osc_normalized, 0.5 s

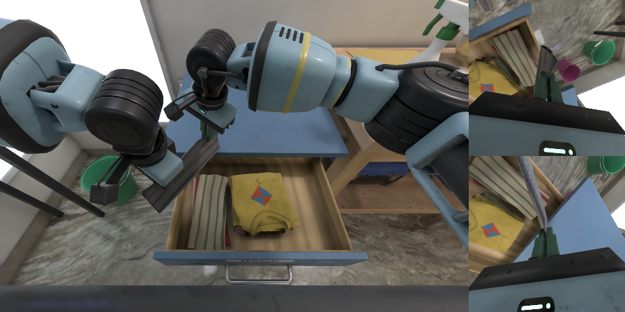R 544 71 228, 11 17 -98, 55 81 20, 3. L 406 160 229, 11 16 -98, 55 81 19, 5. Base. Head 0 52. Camera 207 0 571, 62 0 -79, 0 -100 0

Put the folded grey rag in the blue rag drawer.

[-0.082, 0.176, -0.038, -0.070, -0.083, 0.432, 1.00, -0.191, -0.107, -0.036, -0.051, -0.011, 0.424, 0.88, 0.000, 0.000, 0.000, 0.000, 0.000]
